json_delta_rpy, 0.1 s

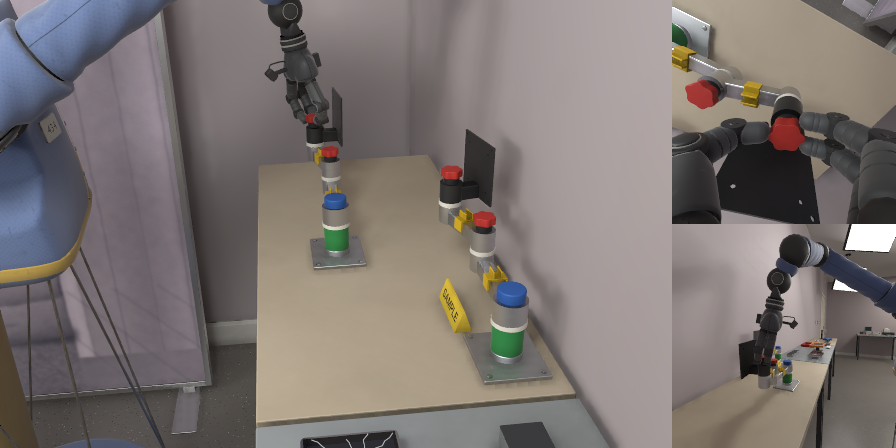R 686 216 207, 20 -3 -98, -26 96 -8, 31, tips 0 -26 157, 15 25 159, -15 28 159. Base. Camera 447 -1354 712, 16 88 -44, 98 -19 -3

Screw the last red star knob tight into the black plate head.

{"arm": {"position": {"x": -1.0, "y": 0.2, "z": 0.1}, "rotation": {"roll": 2.1, "pitch": -0.1, "yaw": -10.5}, "grip": 0.09, "thumb": {"thumb_x": 0.0, "thumb_y": -1.7, "thumb_z": 0.9}, "index": {"index_x": 0.0, "index_y": 1.8, "index_z": 0.9}, "middle": {"middle_x": 0.0, "middle_y": 2.3, "middle_z": 0.9}}}
